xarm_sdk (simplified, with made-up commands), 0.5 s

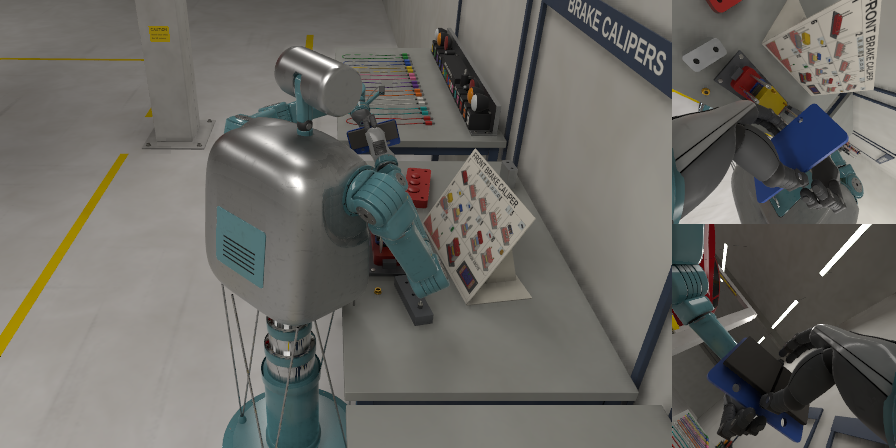R 446 106 332, 70 70 -18, -6 30 95, 64, tips 15 7 124, 24 86 125, 6 86 125. L 463 118 313, -67 -71 21, -4 31 95, 71, tips 15 -5 124, 24 -90 125, 6 -91 125. Base. Camera -858 -985 1074, 62 58 -53, 69 -72 1
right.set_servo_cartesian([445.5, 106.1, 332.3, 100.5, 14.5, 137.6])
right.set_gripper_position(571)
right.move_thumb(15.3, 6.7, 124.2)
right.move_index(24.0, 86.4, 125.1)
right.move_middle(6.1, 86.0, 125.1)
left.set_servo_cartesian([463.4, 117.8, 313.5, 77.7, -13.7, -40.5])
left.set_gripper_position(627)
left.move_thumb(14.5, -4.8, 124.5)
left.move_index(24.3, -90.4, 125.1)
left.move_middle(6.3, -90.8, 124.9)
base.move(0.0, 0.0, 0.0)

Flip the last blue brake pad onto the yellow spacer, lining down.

right.set_servo_cartesian([423.8, 84.2, 337.5, 100.6, 14.6, 137.6])
right.set_gripper_position(513)
right.move_thumb(15.3, 10.4, 124.7)
right.move_index(24.0, 83.7, 125.2)
right.move_middle(6.6, 84.1, 125.1)
left.set_servo_cartesian([463.0, 117.7, 315.5, 77.7, -13.8, -40.5])
left.set_gripper_position(493)
left.move_thumb(18.3, -38.5, 120.4)
left.move_index(22.9, -71.3, 124.3)
left.move_middle(5.6, -71.4, 122.7)
base.move(0.0, 0.1, 0.0)
